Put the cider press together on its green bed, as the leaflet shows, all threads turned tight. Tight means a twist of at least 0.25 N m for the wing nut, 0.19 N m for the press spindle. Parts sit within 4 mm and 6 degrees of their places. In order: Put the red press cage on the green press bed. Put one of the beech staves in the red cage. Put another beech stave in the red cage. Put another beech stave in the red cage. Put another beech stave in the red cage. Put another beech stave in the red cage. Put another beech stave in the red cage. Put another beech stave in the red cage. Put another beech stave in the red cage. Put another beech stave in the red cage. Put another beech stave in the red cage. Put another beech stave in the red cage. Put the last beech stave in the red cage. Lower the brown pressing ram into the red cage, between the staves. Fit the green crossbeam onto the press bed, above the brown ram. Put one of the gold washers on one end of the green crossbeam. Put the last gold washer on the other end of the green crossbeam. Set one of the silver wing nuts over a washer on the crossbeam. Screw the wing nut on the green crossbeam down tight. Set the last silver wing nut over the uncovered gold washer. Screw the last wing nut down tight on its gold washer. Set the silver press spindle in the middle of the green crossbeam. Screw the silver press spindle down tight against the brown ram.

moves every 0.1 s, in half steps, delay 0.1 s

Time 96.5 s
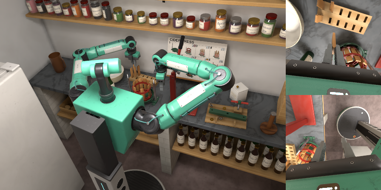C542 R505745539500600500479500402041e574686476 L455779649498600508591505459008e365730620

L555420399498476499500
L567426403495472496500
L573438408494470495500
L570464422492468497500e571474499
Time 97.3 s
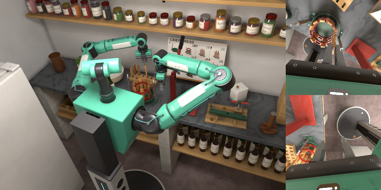C542 R506745539500600500479500402041e574686476 L479761614499600503600501500008e386719620

L504556491498492499500
L497530498
hold
L498498499
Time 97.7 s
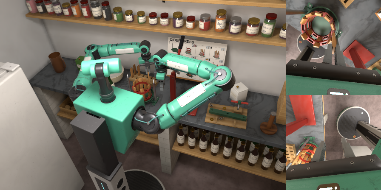C542 R506745539500600500479500402041e574686476 L482772612500600501600500509008e389725621

hold
L498500499
L497508500503502502500
L496518502505502504500
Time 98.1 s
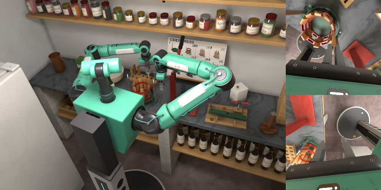C542 R506745539500600500479500402041e574686476 L482772612500600502600500509008e389725621

L496524502503502502500
L497526500
L497540500e502516501
L497556500e502520501
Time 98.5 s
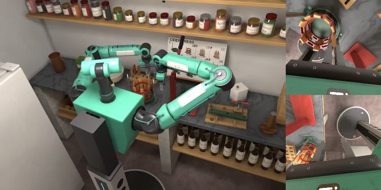C542 R506745539500600500479500402041e574686476 L482777612498600503600502508008e389727621

L497564500
L497564500
L497554500
L497540500
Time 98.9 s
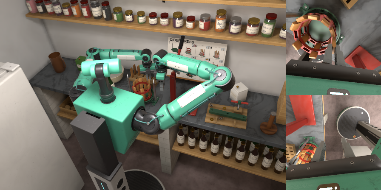C542 R506745539500600500479500402041e574687476 L482790613498600503600502508008e389732621

L497530500
L496528499
L496516499
L497506500
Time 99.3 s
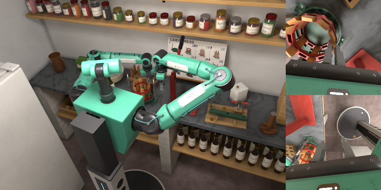C542 R506745539500600500479500402041e574687476 L481797613499600503600501508008e389736622

hold
hold
L497500500502500501513
hold
hold
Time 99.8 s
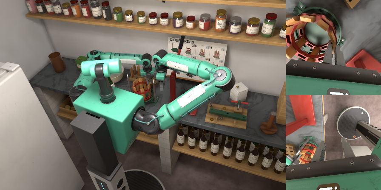C542 R506745539500600500479500402041e574687476 L481798613498600503600501508009e389737622

hold
L498494496
L498474499500502500500
L495452506500508500500
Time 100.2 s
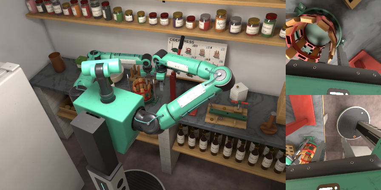C542 R506745539500600500479500402041e574687476 L481798613498600504600502508021e389737622

L484444533500524500500
L473450562498540499510e472478501
L461468591498544499500e462488501
L455488612500538497500e464496500
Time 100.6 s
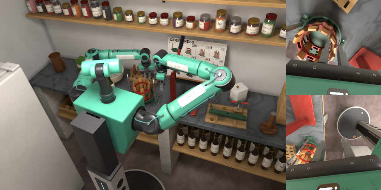C542 R506745539500600500479500402041e574686476 L479788620498600503600502492029e386732622

L452504622501532498500
L455510624501530498500
L453520623500526500500
L455528622502524501500
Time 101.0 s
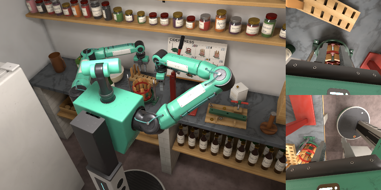C542 R505745539500600500479500402041e574686476 L470788645500600502594501467031e379733622

L457532616502520501500e517514501
L462532605502516501500
L471528581503512500500
L479522554503508500500
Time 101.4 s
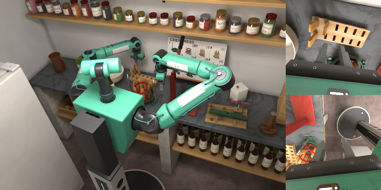C542 R505745539500600500479500402041e574686476 L462794670499600501588501453031e380736622

L489510527503504500500
hold
hold
hold
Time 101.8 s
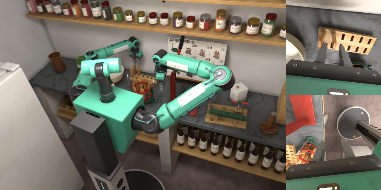C542 R505745539500600500479500402041e574686476 L459797677500600502586501450031e382738622

hold
hold
L502512497499500502500
L502524497499502502500
L501530496
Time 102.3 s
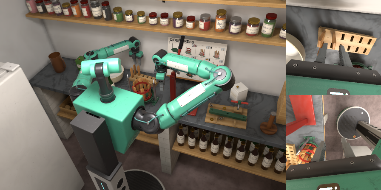C542 R505745539500600500479500402041e574686476 L460798677499600502586502450031e383738622

L498524496500500500500
L497512498
L498502499
hold
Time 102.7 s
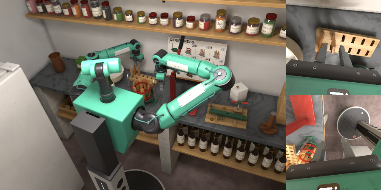C542 R505745539500600500479500402041e574686476 L460804677499600502586502449031e384741622

L500498497500500500469
hold
hold
hold
